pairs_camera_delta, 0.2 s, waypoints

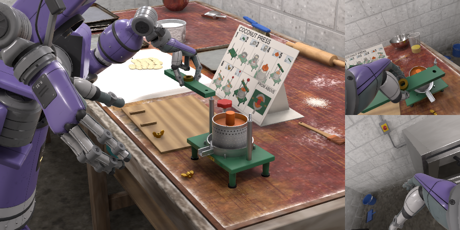R -79 20 847, 75 43 51, 11 68 -73, 96, tips 15 -12 123, 21 106 124, 4 106 125, -13 107 122. L 48 -104 1734, 16 97 16, -87 22 -44, 29, tips 15 -24 124, 24 -68 125, 7 -69 125, -10 -43 56. Base. Camera 1678, -3 -92 -40

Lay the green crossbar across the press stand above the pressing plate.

R: position x=-1 y=+0 z=+0 rotation rx=+0.0 ry=+0.0 rz=+0.1 | L: position x=+67 y=+15 z=-13 rotation rx=+0.1 ry=+0.5 rz=+0.2 grip=-15 thumb thumb_x=+5 thumb_y=-41 thumb_z=-18 index index_x=-2 index_y=+21 index_z=-7 middle middle_x=-1 middle_y=+21 middle_z=-9 ring ring_x=+0 ring_y=+1 ring_z=+0 | base forward=+0 left=+0 turn_left=+0.0
